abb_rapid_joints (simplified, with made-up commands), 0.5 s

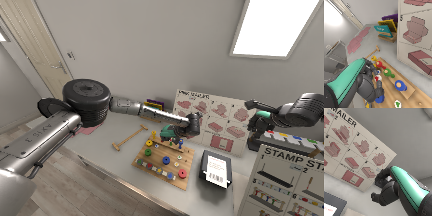R joints 101 77 -99 121 56 -70 69, 488 -311 215, 1 1 -100, 95 -31 0, 35, tips 15 22 124, 24 72 125, 6 72 125, -10 40 66, -22 39 60. L joints 97 8 -115 85 69 -93 139, 495 31 93, 1 1 -100, -54 -84 -1, 8, tips 18 -30 106, 18 -62 108, 6 -45 63, -10 -42 56, -22 -42 51. Torso joints 299. Base. Head 9 31. Camera 121 13 571, 80 13 -58, 15 -99 -1
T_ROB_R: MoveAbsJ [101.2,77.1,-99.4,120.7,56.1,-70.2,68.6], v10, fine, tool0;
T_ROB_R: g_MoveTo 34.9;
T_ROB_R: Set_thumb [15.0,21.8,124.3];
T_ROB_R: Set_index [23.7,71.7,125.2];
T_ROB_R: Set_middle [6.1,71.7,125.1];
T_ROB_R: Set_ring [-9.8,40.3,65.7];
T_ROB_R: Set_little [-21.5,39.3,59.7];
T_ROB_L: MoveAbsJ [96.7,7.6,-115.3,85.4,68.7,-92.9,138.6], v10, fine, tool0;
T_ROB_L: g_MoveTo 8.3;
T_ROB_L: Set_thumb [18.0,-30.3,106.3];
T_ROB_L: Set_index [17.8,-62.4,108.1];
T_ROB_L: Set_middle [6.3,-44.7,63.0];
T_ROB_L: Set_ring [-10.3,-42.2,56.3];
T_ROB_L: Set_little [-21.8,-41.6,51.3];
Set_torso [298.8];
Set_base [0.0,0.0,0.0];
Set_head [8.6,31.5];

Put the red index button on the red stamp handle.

T_ROB_R: MoveAbsJ [101.0,77.1,-99.5,120.7,55.9,-70.1,68.7], v10, fine, tool0;
T_ROB_R: g_MoveTo 35.3;
T_ROB_R: Set_thumb [15.2,21.7,124.3];
T_ROB_R: Set_index [24.1,72.2,125.7];
T_ROB_R: Set_middle [5.8,72.4,125.0];
T_ROB_R: Set_ring [-9.8,40.4,65.7];
T_ROB_R: Set_little [-21.3,39.3,59.7];
T_ROB_L: MoveAbsJ [100.9,14.2,-119.1,95.1,60.2,-81.8,125.8], v80, fine, tool0;
T_ROB_L: g_MoveTo 0.0;
T_ROB_L: Set_thumb [17.8,-33.1,104.3];
T_ROB_L: Set_index [19.0,-55.7,105.1];
T_ROB_L: Set_middle [6.3,-44.7,62.9];
T_ROB_L: Set_ring [-10.1,-42.1,56.4];
T_ROB_L: Set_little [-21.1,-40.8,51.9];
Set_torso [300.1];
Set_base [0.0,-0.1,0.0];
Set_head [8.5,31.5];
